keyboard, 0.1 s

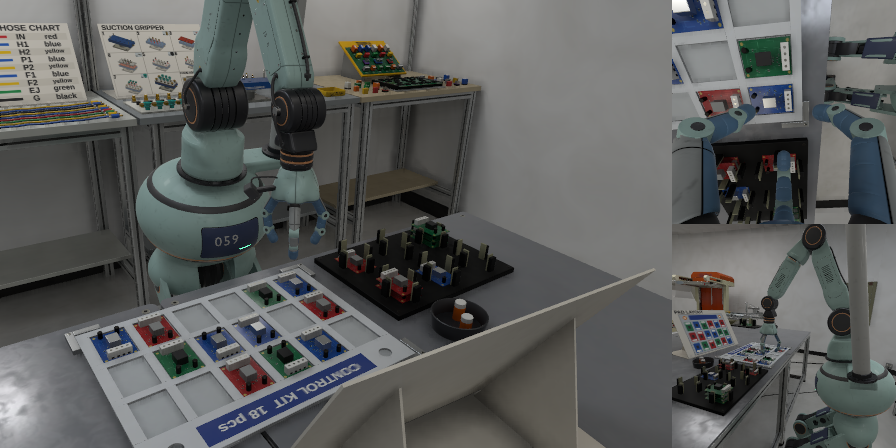R -56 451 931, -1 100 -1, -5 1 100, 73, tips 0 -45 147, 39 23 147, -39 22 147. Base. Camera 528, 2 40 91, 100 -5 0

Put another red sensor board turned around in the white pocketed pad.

> d22 f1 w16 q8 x1
